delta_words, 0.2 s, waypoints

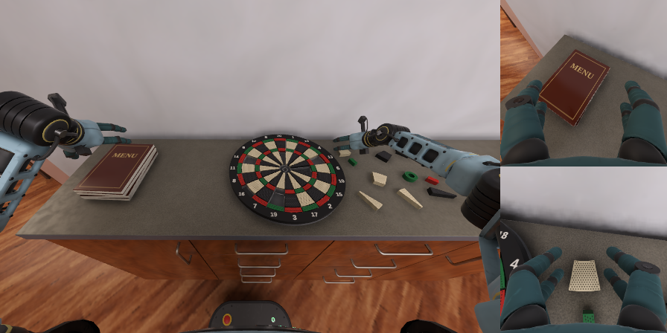R 421 478 581, -12 72 68, 99 1 16, 62, tips 19 -38 131, 19 40 131, -19 39 131, -19 -39 131. L -434 304 377, -35 71 61, 87 0 50, 112, tips 19 66 131, 19 -66 131, -19 -66 131, -19 66 131. Base. Head 0 47. Camera 522, 0 73 68, 100 0 0

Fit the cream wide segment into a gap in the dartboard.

R left 1 down 11 near 1 close 19t500511500i500489500m500488500r500511500 L right 0
